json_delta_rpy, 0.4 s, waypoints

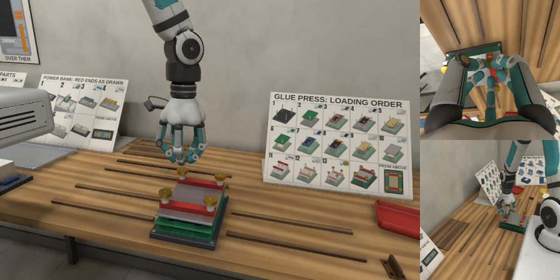R 329 -301 127, 0 0 -100, 41 -91 0, 26, tips 0 -22 145, 19 -9 145, 14 15 145, -10 18 145, -20 -5 145. Base. Camera -199 -474 361, 93 19 -32, 21 -98 4

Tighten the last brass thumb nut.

{"arm": {"position": {"x": -7.7, "y": -11.9, "z": 80.0}, "rotation": {"roll": 0.2, "pitch": 0.1, "yaw": 4.1}, "grip": 0.30, "thumb": {"thumb_x": 0.0, "thumb_y": -10.2, "thumb_z": 1.1}, "index": {"index_x": 11.1, "index_y": -1.8, "index_z": 1.3}, "middle": {"middle_x": 5.7, "middle_y": 10.3, "middle_z": 1.0}, "ring": {"ring_x": -9.3, "ring_y": 8.1, "ring_z": 1.3}, "little": {"little_x": -10.3, "little_y": -4.6, "little_z": 1.1}}, "base": {"forward": -0.2, "left": -0.2, "turn_left": 0.0}}
